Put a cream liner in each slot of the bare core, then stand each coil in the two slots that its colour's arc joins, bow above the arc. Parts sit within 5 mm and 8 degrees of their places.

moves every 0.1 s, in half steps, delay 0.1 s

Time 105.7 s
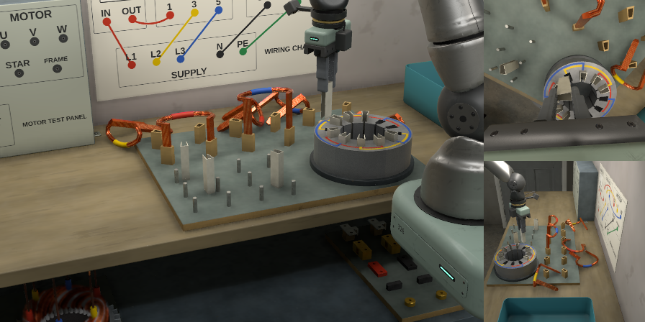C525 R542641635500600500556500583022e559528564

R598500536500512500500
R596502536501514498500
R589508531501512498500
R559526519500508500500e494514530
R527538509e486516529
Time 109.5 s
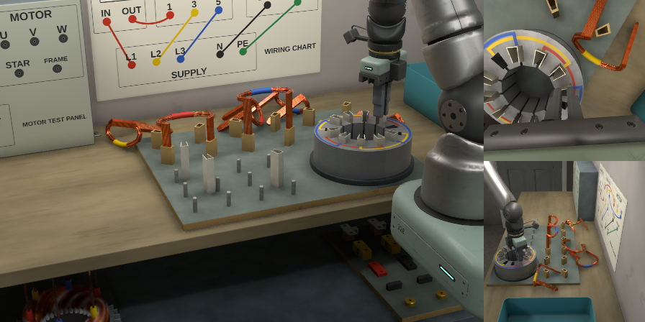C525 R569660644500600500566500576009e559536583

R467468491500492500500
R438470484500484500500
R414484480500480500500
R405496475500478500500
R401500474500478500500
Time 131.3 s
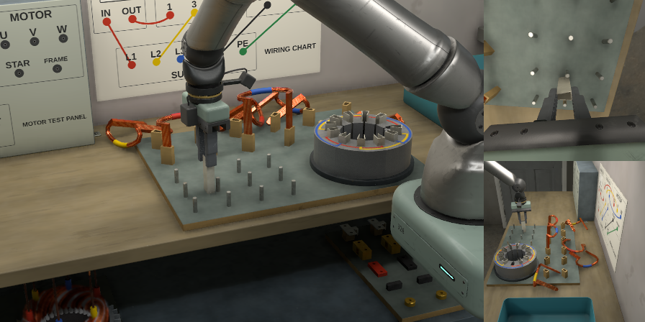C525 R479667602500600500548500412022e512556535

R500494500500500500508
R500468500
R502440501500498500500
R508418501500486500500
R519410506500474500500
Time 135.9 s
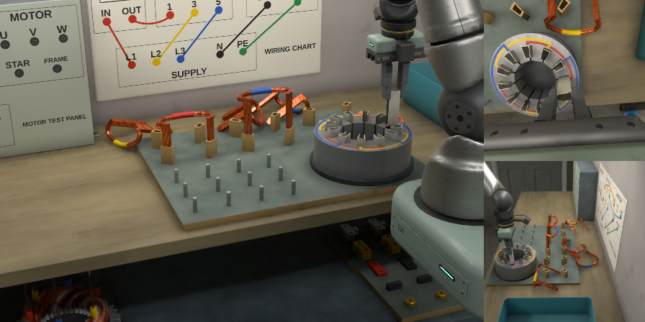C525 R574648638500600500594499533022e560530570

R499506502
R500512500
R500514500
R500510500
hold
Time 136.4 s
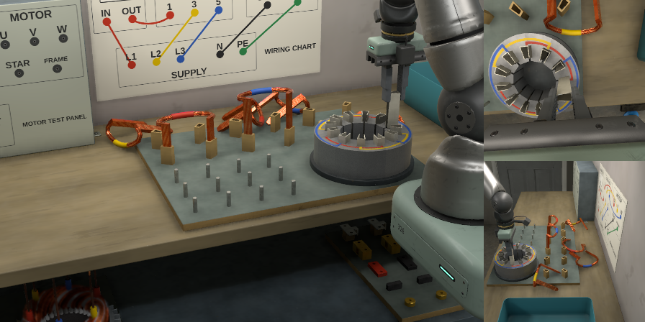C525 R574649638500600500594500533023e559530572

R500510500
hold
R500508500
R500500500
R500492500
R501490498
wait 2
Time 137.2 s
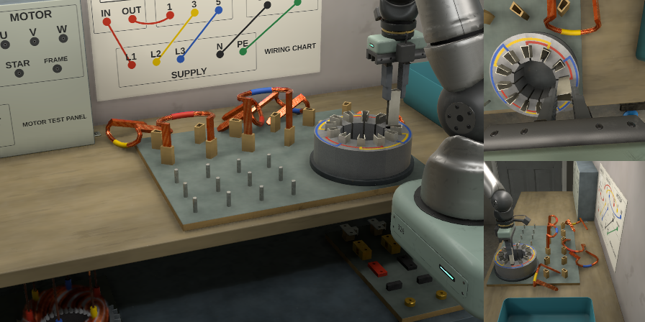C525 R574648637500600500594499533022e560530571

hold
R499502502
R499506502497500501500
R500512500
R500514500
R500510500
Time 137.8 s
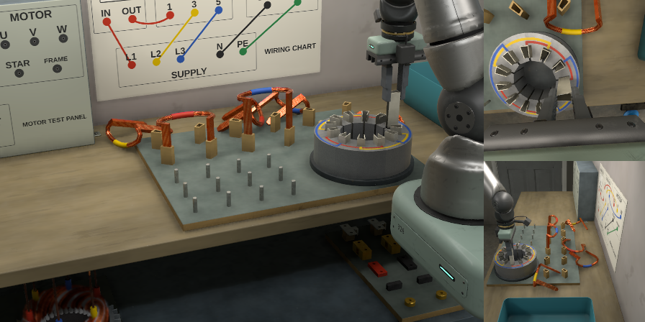C525 R574649638500600499594500533022e559530572

hold
R500500500
hold
R500500500500500500510
R500500500500500500506
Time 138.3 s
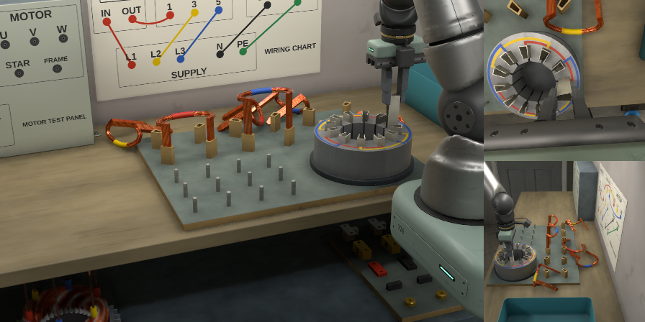C525 R574651638500600499594500533028e559531573

R500496500
R500478500
R500462500e506488475
R500474500
R497494501
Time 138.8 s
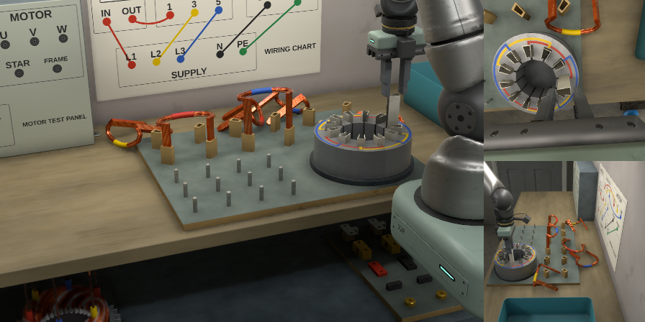C525 R574645638500600499594500533028e560529570

hold
R500500500
R500500500502500501481
hold
hold
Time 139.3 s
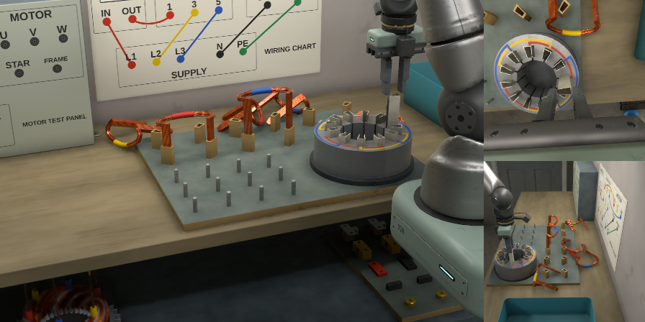C525 R574645638500600500594500533011e560529569

hold
R500506500
R500536500
R500568500
R500576500
R501564498
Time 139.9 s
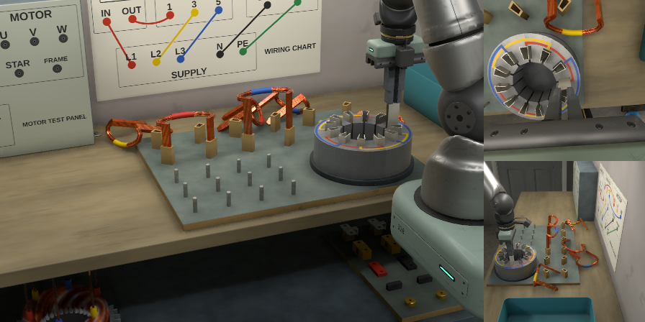C525 R574655638500600500594500533009e556533577

R500536500
R502512501
R500504500
hold
hold
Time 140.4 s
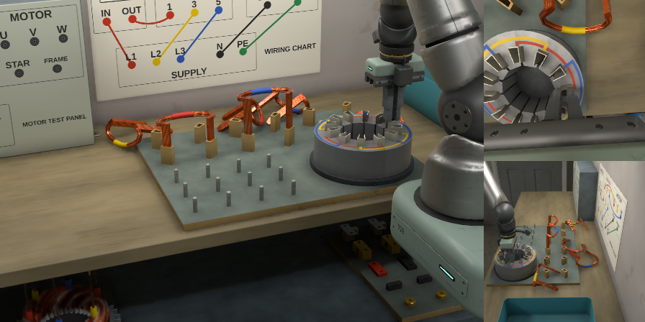C525 R574660638500600500594500533009e556535579

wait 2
R500482500
R494466500500502500515
R463466503500508500500
R427476505500514500500
R405482507501520498500
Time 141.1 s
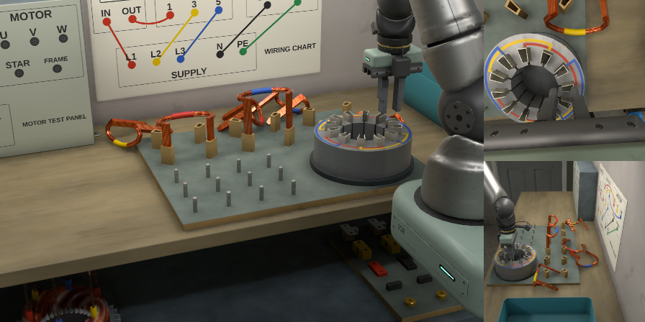C525 R570655638499600500595501530024e555533575

R399486507503522499500
R399488507502522501500
R397488506502520501500
R397490506502520501500
R397490506502522501500
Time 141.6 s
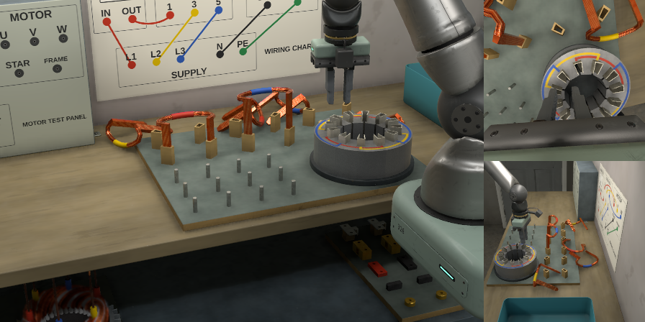C525 R543651640501600502599499511024e543536568

R398490509502522501500
R398490509502522501500
R399488507502522501500e449532483
R397488506502522501500
R397490506502520501500
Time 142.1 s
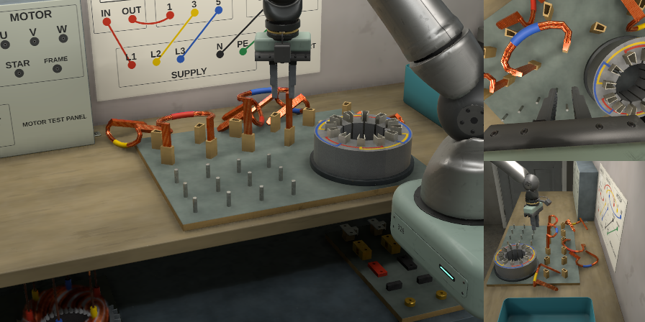C525 R515647642501600503599499490024e530543563

R399492507502520501500
R399498507502522501500
R403508508503522499500
R422522508503518499500
R446528505502514501500
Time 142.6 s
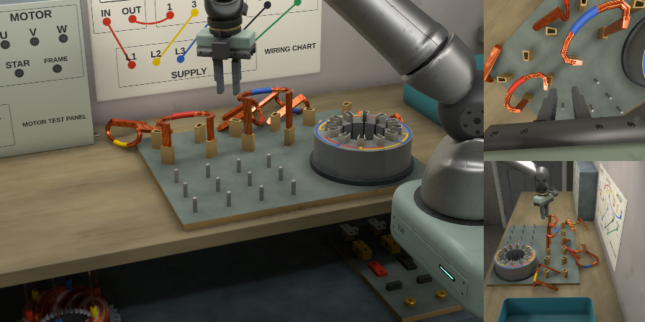C525 R487646644503600504595498470024e516555563

R473520504
hold
R500500500
hold
R500504500
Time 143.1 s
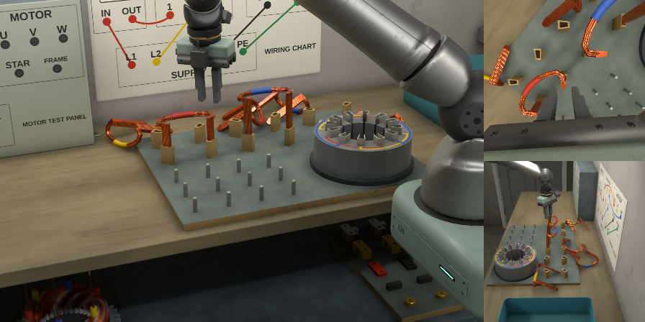C525 R480651644503600505593499464024e512561564

R499520502
R499536504
R499542502
R501538503
R501534503
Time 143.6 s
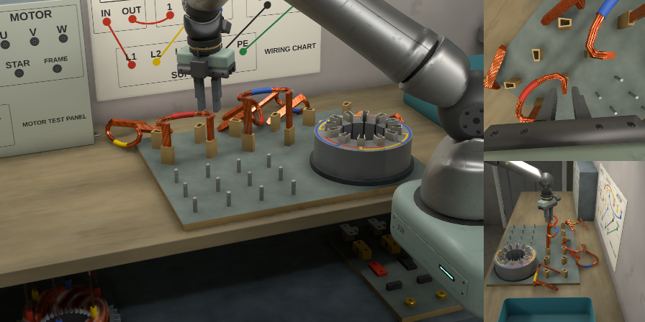C525 R479657645503600505593499464024e511564565

R501530503
R502518501
R500506500
hold
R500500500500500500477
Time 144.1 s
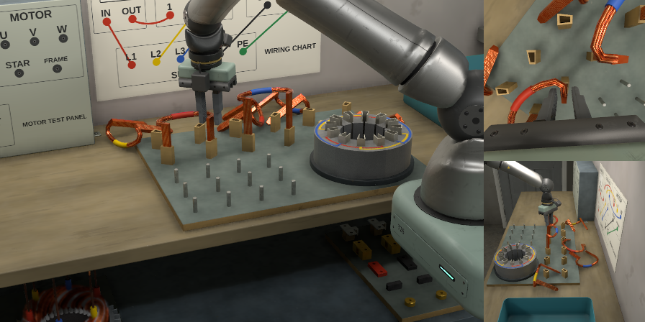C525 R479663645503600505593499464024e510566567

Re496504494
hold
hold
R500496500
R498478499499502502500
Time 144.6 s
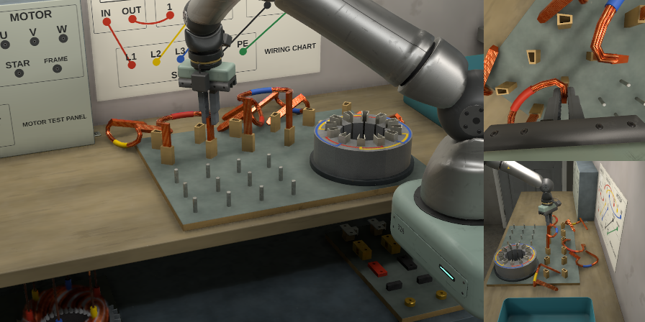C525 R480663645503600505593499464010e509567566

R498454499
R497434501501500504500
R504426499
R534426499499510502500
R567436495500518500500
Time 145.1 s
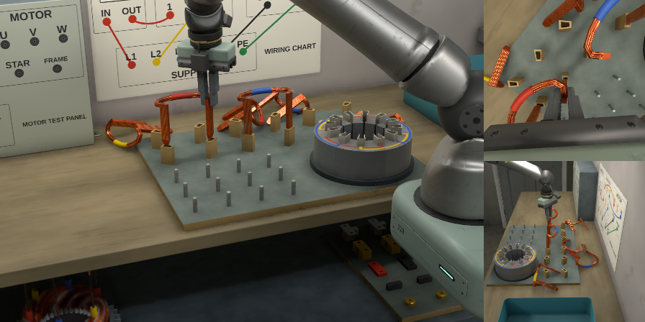C525 R480651645502600505593500464010e513561564

R589456493500522500500
R599476492500524500500
R606486492500524500500e531462483
R606490492500522500500
R606492492501522498500
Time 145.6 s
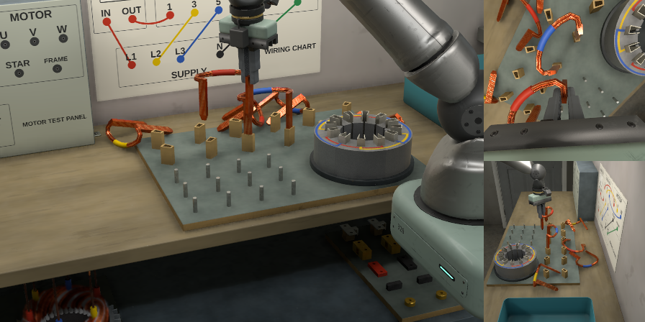C525 R507640643503600504583500444010e524546558

R607492493501522498500
R606490491500524500500
R606490492500524500500
R606490492500524500500
R606490492500524500500
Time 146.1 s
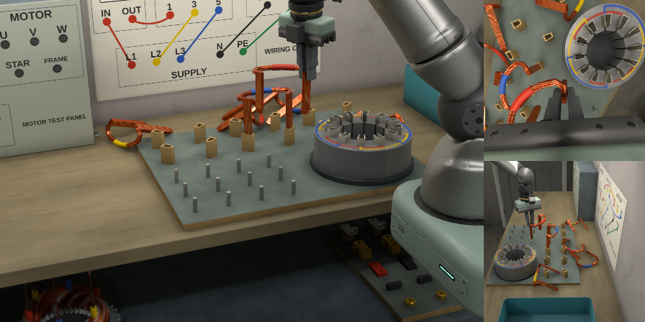C525 R536638641504600504568500427010e534538558

R606490492500524500500
R604490492501524498500e525486506
R606492492501526498500e523490507
R601496493502524501500e525492514
R580512494502520501500e517496520
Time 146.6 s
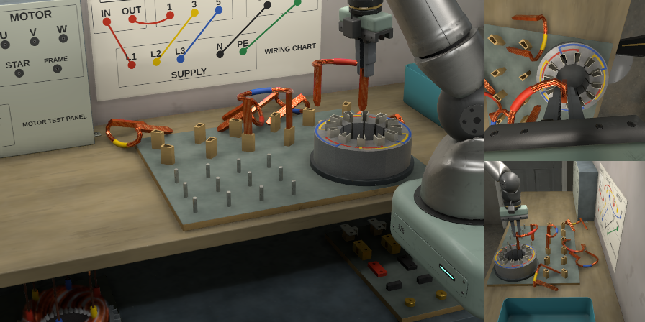C525 R562636639506600503551500414010e540534560

R552524496500516500500
R524518497
hold
hold
hold
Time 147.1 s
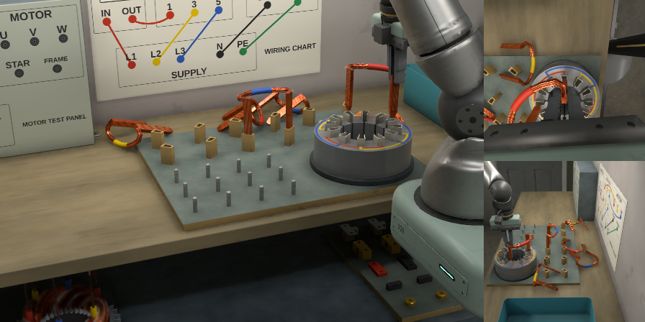C525 R575639638506600502541500409010e543534564

R503506499506500500500
R503512497510500501500
R501514496
R500516500
R497516501501500498500
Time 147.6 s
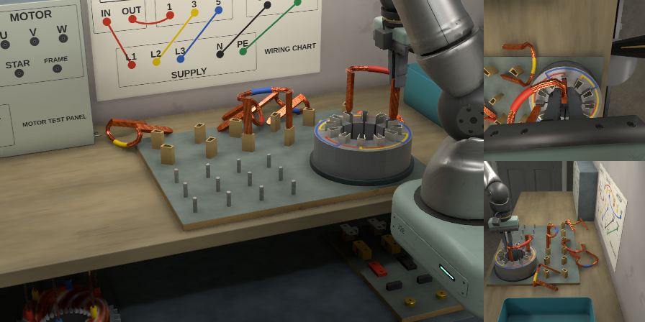C525 R575641637506600507541504409010e544534563

R496518501499500497500
R496524501497500497500
R495534503497500497500
R496546501
R497554501
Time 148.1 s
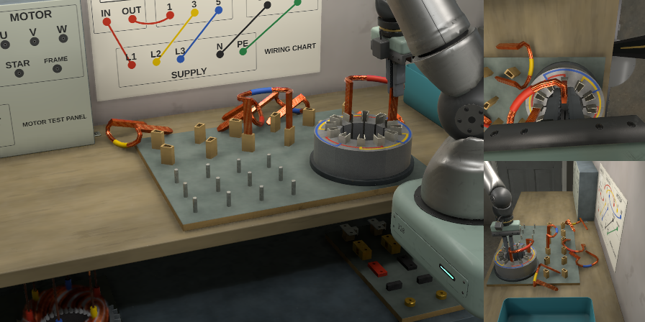C525 R575647638508600504541501409010e540537567

R499554502
R498550499
R498540499
R498528499
R498516499499500502500
